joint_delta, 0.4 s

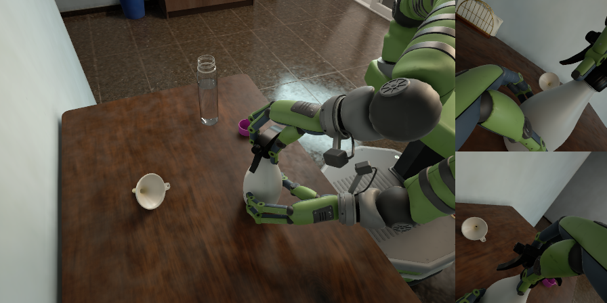R joints -56 77 -42 44 -29 85 100, 711 100 926, 14 -27 -95, 46 -84 30, 25, tips 16 23 147, 23 60 143, 6 67 144. L joints 8 46 0 115 139 49 -109, 702 105 810, 31 -88 -37, -94 -33 -2, 83, tips 15 8 145, 24 -90 144, 6 -90 144. Torso joints 353. Camera 924 433 1345, -24 -63 -73, -93 36 0

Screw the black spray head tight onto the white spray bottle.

R499500500501500500502506t501497501i500503500m500503500 L499499500500504494503485t503484503i499511500m500509499
